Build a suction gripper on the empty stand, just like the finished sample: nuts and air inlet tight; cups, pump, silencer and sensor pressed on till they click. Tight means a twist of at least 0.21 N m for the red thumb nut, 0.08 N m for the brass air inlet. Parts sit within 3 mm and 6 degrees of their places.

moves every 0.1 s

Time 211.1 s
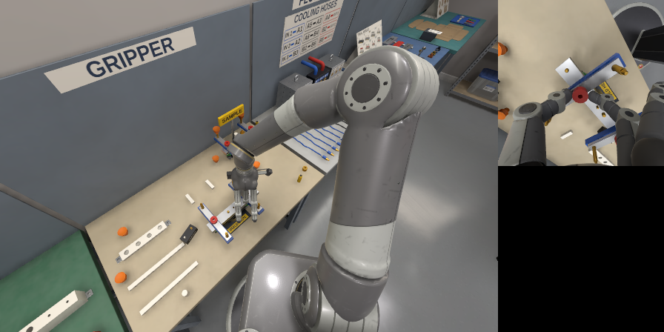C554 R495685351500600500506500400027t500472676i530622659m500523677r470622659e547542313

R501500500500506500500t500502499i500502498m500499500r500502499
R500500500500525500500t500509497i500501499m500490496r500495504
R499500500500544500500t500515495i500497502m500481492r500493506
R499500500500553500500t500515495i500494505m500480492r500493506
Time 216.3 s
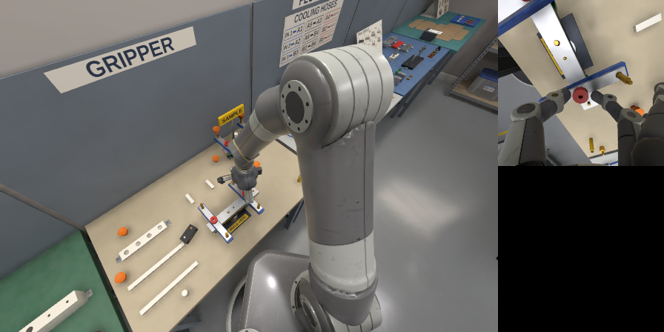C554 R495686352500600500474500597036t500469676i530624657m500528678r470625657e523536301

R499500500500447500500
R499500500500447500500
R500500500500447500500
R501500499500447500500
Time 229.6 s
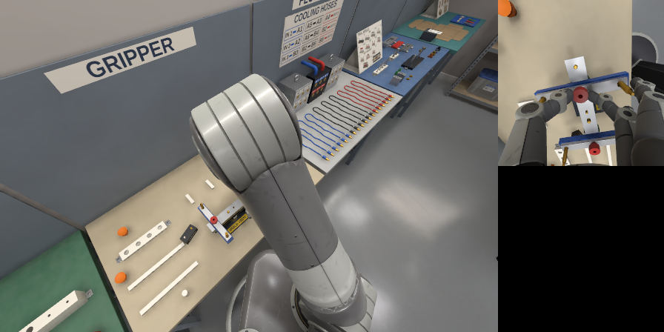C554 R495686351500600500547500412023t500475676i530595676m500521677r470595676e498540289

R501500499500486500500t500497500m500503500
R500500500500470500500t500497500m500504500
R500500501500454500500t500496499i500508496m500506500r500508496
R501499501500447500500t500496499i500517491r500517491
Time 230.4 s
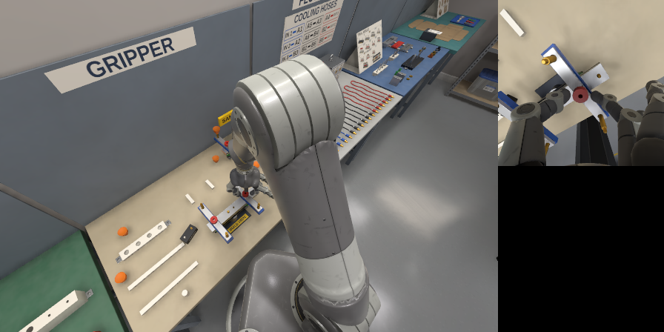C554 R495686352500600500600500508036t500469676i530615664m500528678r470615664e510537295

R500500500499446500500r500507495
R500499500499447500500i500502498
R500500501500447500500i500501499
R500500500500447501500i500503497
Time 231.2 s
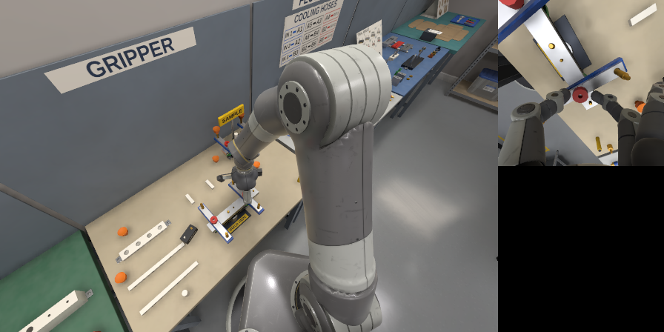C554 R495686352500600501474499597037t500469676i530622659m500529678r470623659e523536302

R500500500499447500500
R500500500500447500500
R500500499500447500500
R500500499500447500500
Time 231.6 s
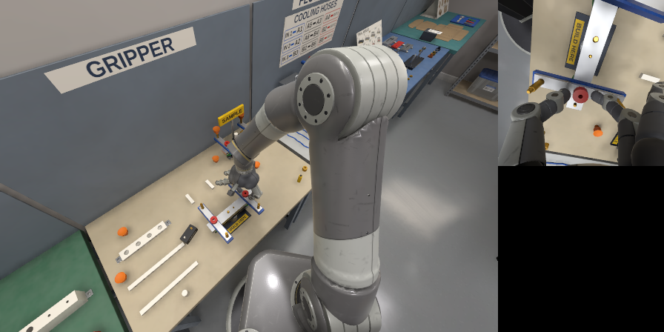C554 R495686352500600500411500546037t500469676i530622659m500529678r470623659e530537305

R500500500500447500500
R500500500500447500500
R500500499500447500500
R501500499499447500500
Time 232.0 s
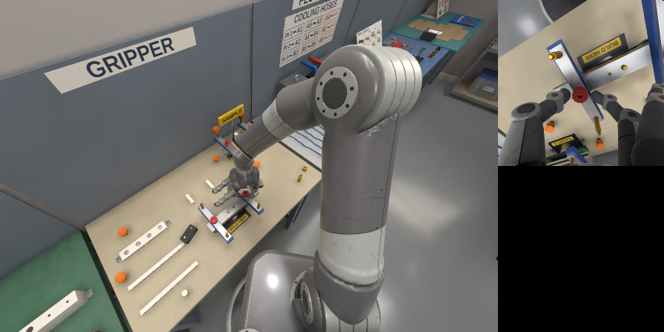C554 R495686351500600500406500467037t500469676i530622659m500529678r470623659e537538308

R501500500500447500500
R500500500500447500500
R500500499500447500500
R501499500500447500500
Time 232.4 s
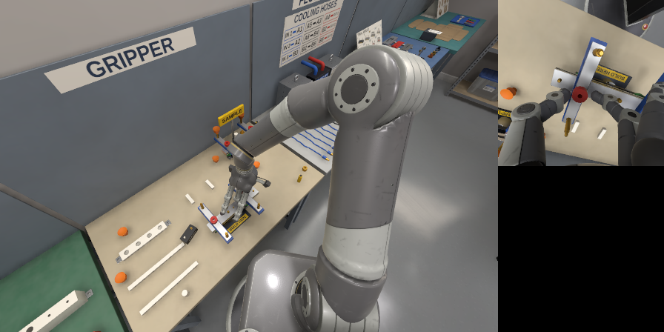C554 R495686351500600500460500408037t500469676i530622659m500529678r470623659e544541311

R501500500500451500500
R500500500500470500500
R500500500500490500500
hold
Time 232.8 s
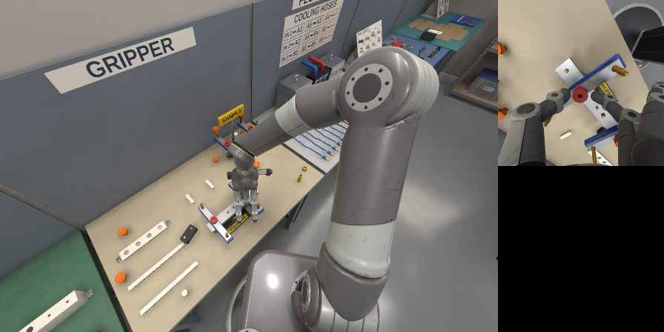C554 R495686351500600500507500400037t500469676i530622659m500529678r470623659e548542313

hold
Rt500505500i500502498m500497501r500502498
R500500500500501500500t500511500m500490501
Rt500506498i500501499m500492498r500501499
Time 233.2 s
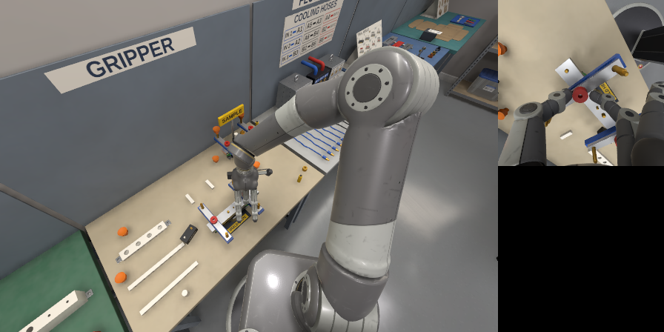C554 R495686351500600500506500400027t500473676i530622660m500524679r470622659e548542313

R500500499500501500500t500512496i500499501m500482493r500498501
R500500499t500519492i500495504m500473487r500495504
R500500499500505500500t500521492i500492506m500472487r500493506
R500499499500525500500t500522491i500492506m500471487r500494504
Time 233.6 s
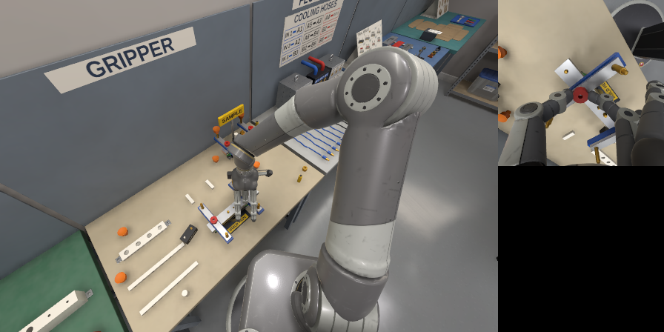C554 R495686351500600500497500400024t500475675i530615665m500521677r470614666e547542313

R499499499500545500500i500492506r500495503e483493492
R499499499500554500500i500492505r500496503
R499499500500557500500i500493504r500492505
R499499500500557500500
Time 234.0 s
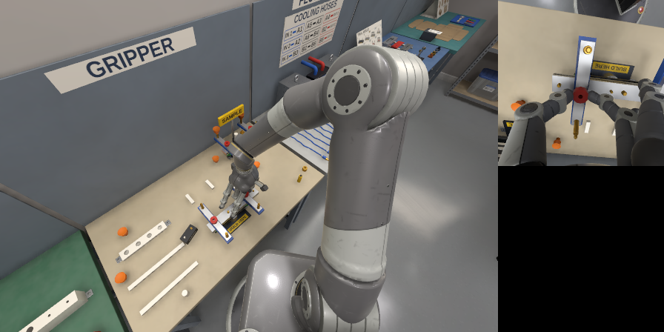C554 R495686351500600500433500426023t500475675i530606671m500522677r470608670e540540310

R499499500500556500500i500494503r500497501
R499499500500555500500i500493504r500498501
R500499500500555500500i500493503r500497502
R500499501500555500500i500495502r500495503
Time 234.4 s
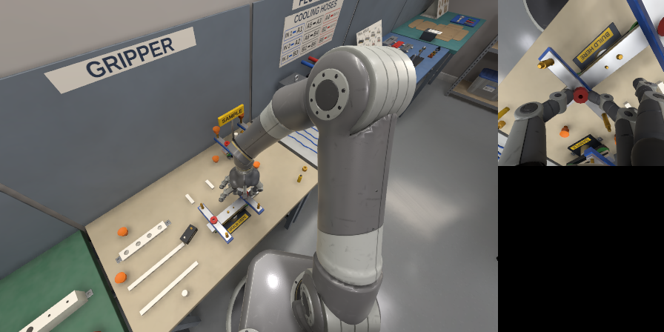C554 R495686351500600500401500513023t500475675i530598675m500522677r470602673e533538307

R500499501500555500500i500496501r500497502
R500499501501555500500
R500499500501556500500
R500499500500555500500i500499501r500501499
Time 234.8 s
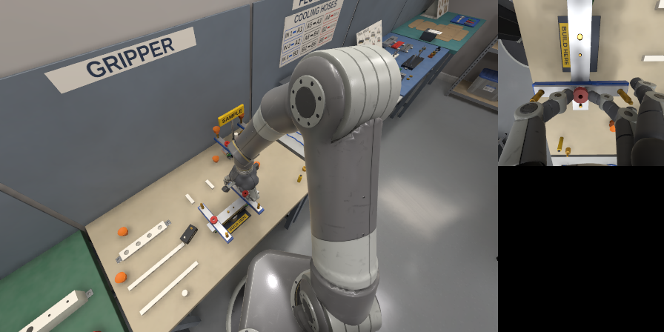C554 R495686352500600500444500583023t500475675i530595676m500522677r470600675e527537304

R501499500500555500500
R501499500500556500500
R501499500500555500500r500498500
R501499500500555500500
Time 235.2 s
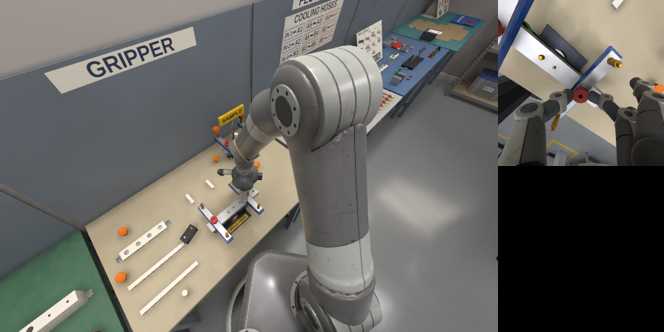C554 R495686352500600500525500597022t500475675i530595676m500521677r470599674e520536301

R501499500500555500500r500496502
R500499500500555500500t500521492m500472488r500496502
R501499500500556500500
R501499499500556500500
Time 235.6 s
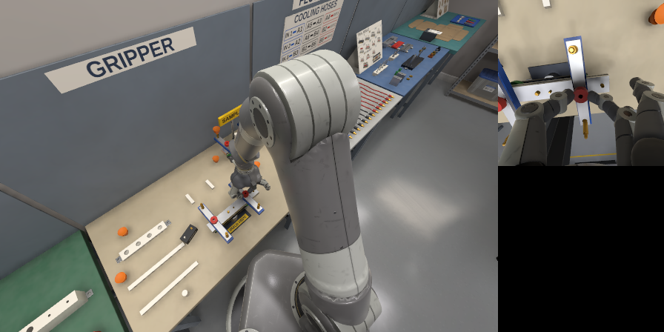C554 R495686352500600500589500545021t500476675i530595676m500521677r470595676e514537297

R501499499500556500500
R501499500500556499500
R501499500500552499500
R501500499500532500500
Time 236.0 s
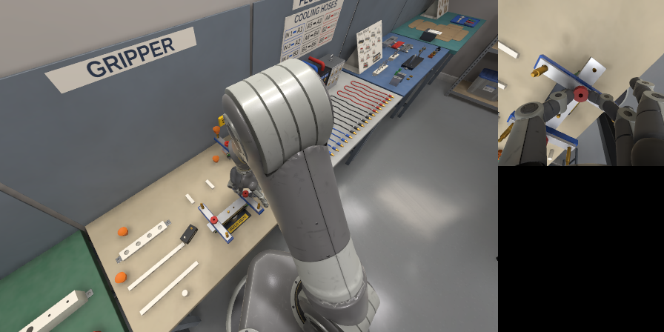C554 R495686351500600499595500470022t500476675i530595676m500521677r470595676e506538294

R501500500501512500500
R502500503
R502500503500500500500
hold
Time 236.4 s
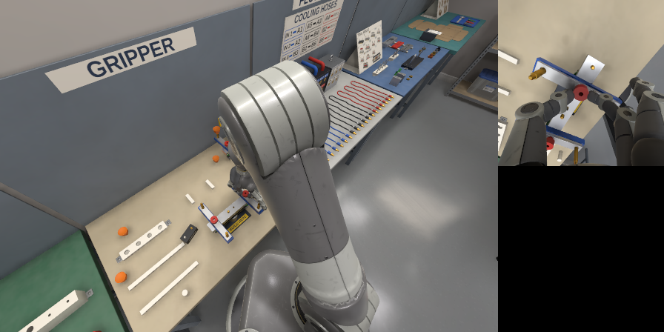C554 R495686351500600500594500465021t500476675i530595676m500521677r470595676e505538293

hold
R502500503501514500500
R502500503501526500500
R503499503500520500500
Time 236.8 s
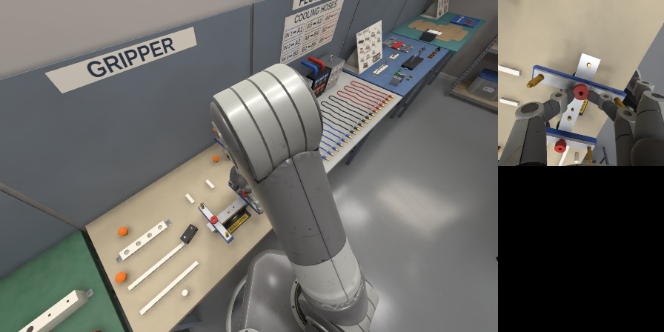C554 R495686351500600500583500445021t500476675i530595676m500520677r470595676e504538292

hold
hold
hold
R504500503t500516494m500478491
Rt500505498m500492497
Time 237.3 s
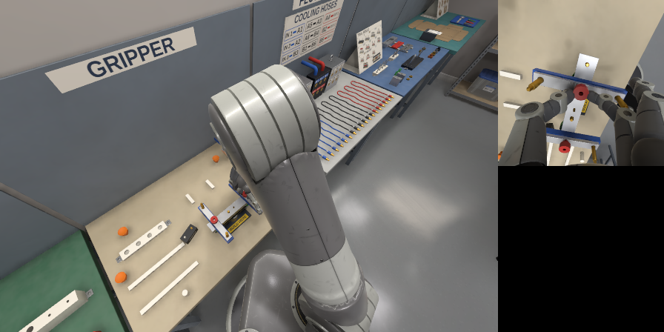C554 R495686351500600500582500442021t500476675i530595676m500521677r470595676e503538292

Rt500499500m500501500
Rt500498500m500502500
Rt500497500m500503500
Rt500496500m500504500
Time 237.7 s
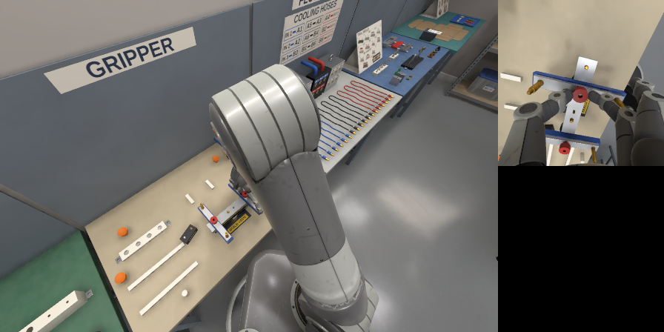C554 R495686351500600500582500442027t500473675i530595676m500523677r470595676e503538292

Rt500494500i500515492m500506500r500514492
Rt500496500i500519489r500517491
R499500500i500523485m500504500r500520488
Ri500516489r500516489
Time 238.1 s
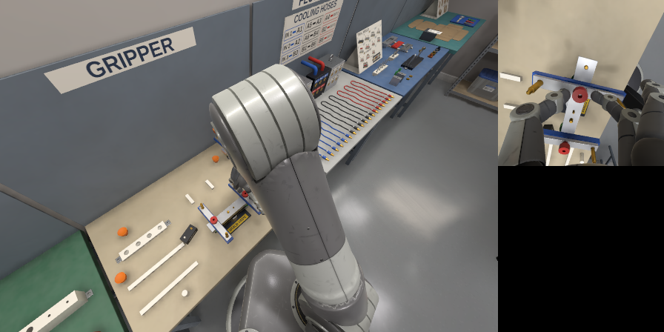C554 R495686351500600500582500442037t500468675i530612666m500529677r470611667e503538292

R500499500i500511492r500512490
R501494500i500506495r500508493
R501488499
R500480499
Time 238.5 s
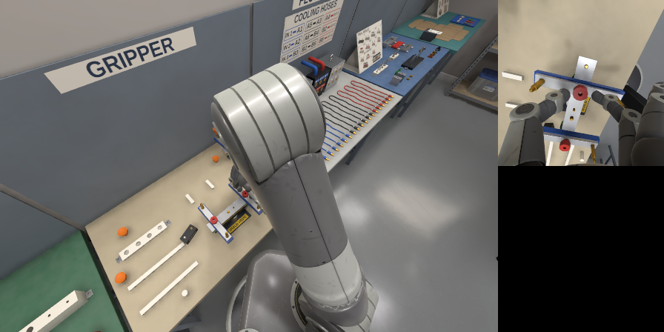C554 R495684351500600500582500442039t500468675i530622659m500530677r470623658e504537290

R500476500i500503497m500500501
R500478501r500501499
R500483500
R500491500
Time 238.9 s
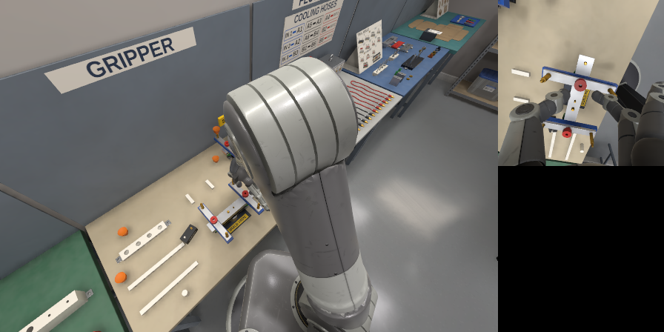C554 R495674351500600500582500442039t500468675i530622659m500530678r470624657e508533285

hold
hold
R500500500
hold
Rt500497502i500502498m500503501r500499502
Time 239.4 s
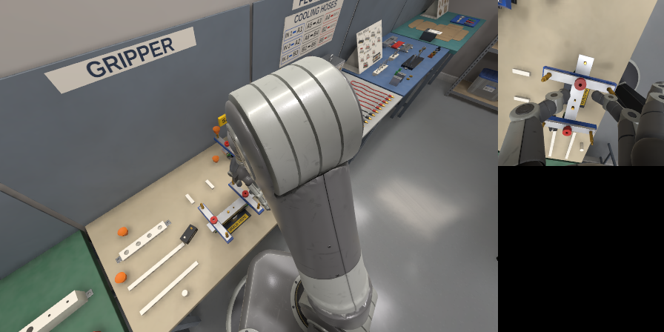C554 R495674351500600500582500442039t500468675i530622659m500530678r470625657e508533284

Rt500483506i500494505m500517504r500491508
Rt500461506i500484511m500535504r500479515
Rt500448500i500475515m500551499r500472518
Rt500458496i500481511r500475514
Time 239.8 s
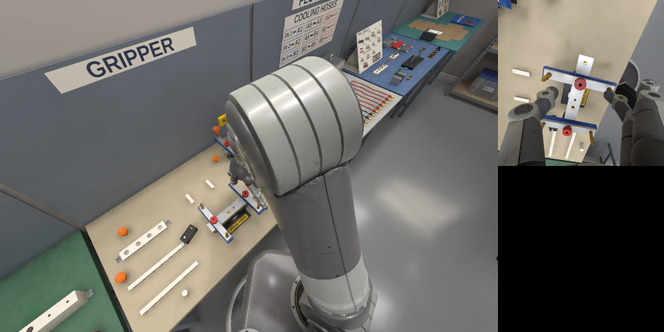C554 R495674351500600500582500442104t500436682i530604673m500564683r470606670e508533284

Ri500491504m500524496
Rt500484495i500501498m500512497
Rt500491497i500505497r500497501
Rt500495498i500506496
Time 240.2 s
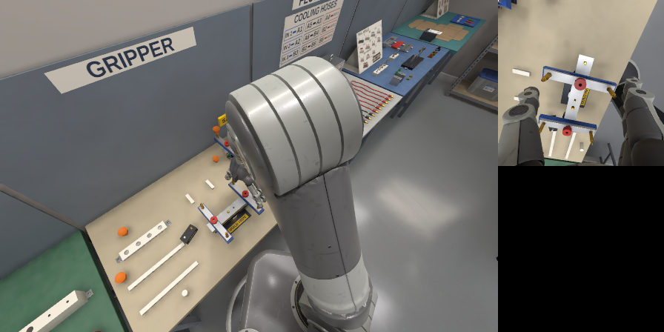C554 R495674351500600500582500442152t500408676i530589681m500589679r470591678e508533284

R498497499500497500500t500508499i500493497m500492499r500491500
R493492496500492500500t500512500i500489498m500489500r500488500
R483490490500482500500t500511499i500490497m500489499r500489499
R472492484500470500500t500509499i500495497m500489499r500489499
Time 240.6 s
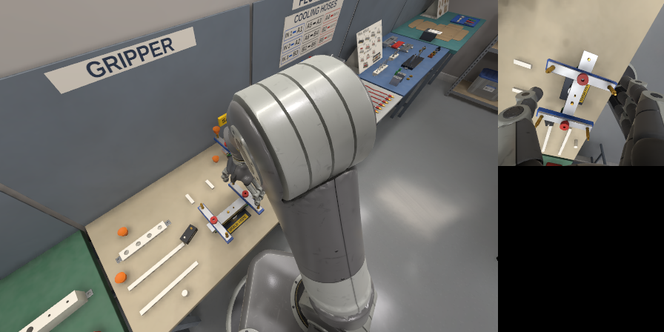C554 R491671349500600500589500455137t500418676i530578679m500579678r470579678e509532282

R463496480500461500500t500507500i500492499m500489500r500489500
R459499478500455500500t500507500i500489500m500488500r500487500
R460500477500452500500t500507500i500488500m500487500r500487500
R462500478500451500500t500507500i500489500m500488500r500488500
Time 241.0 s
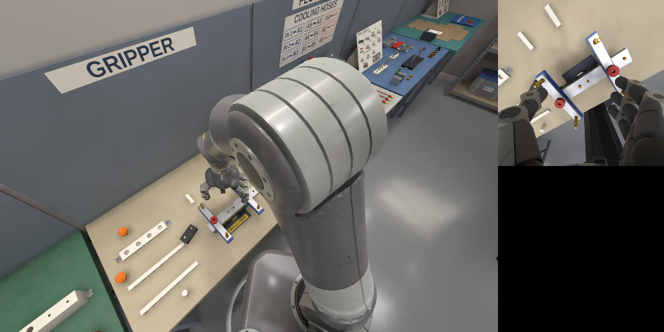C554 R477670341500600500599500510118t500425676i530569678m500566678r470566678e509531279

R464500479500452500500t500508500i500489500m500488500r500487500
R465500480500452500500t500508499i500488500m500488500r500487500
R466500481499452501500t500509499i500488500m500488500r500488500
R466500481499452501500t500510500i500488500m500488500r500488500
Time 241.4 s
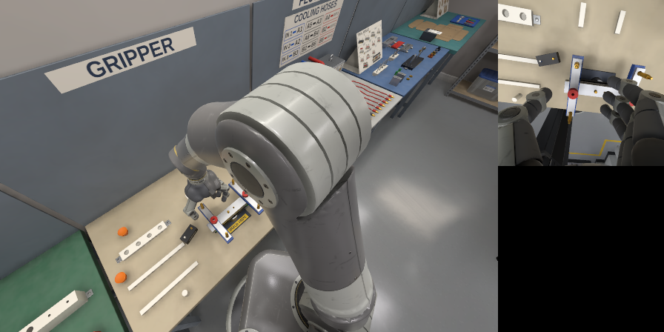C554 R459670331501600500558499581091t500435676i530553678m500550678r470549678e507532279

R466500481499452500500t500511500i500488500m500488500r500488500
R466500480500452500500t500511500i500488500m500490500r500495500
R466505481500452501500t500511500i500495500m500495500r500495500
R468514482499451501500t500512500i500495500m500497500r500496500e483511508
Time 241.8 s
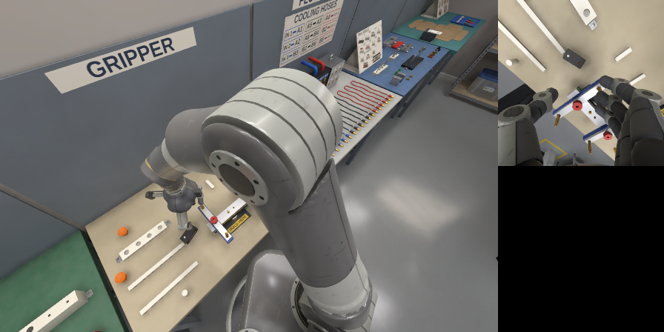C554 R446670324500600501497499600069t500446676i530541678m500538678r470540678e503534281

R474526485499452500500t500512500i500496500m500498500e479516513
R480538489500452500500t500511500r500498500
R488546494500456501500t500507499i500495499m500495499r500495499
R495550497500461501500t500503500i500499500m500499500r500499500
